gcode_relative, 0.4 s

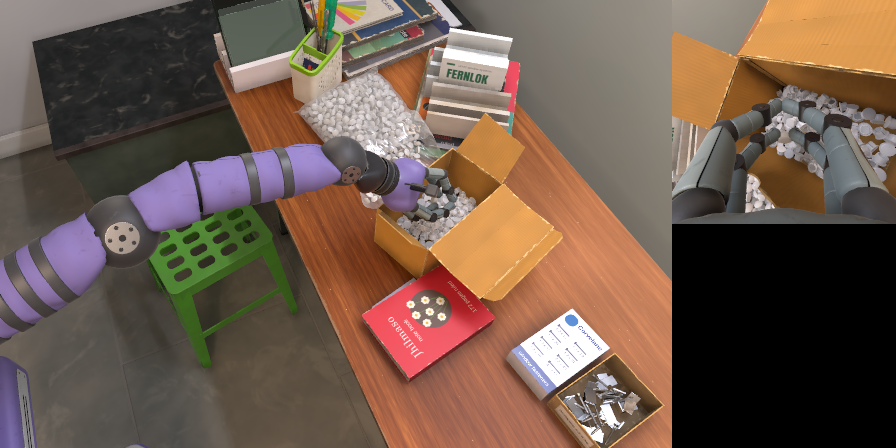R 123 -877 97, -13 -74 -66, -62 58 -53, 0, tips 18 -8 146, 18 5 146, -18 12 146, -18 -12 147. Camera -346 -473 917, 51 -21 -83, -40 -92 -1

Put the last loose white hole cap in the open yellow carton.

G91 G1 X5.5 Y-0.2 Z-0.1 A0.0 B0.0 C0.2 S0.0
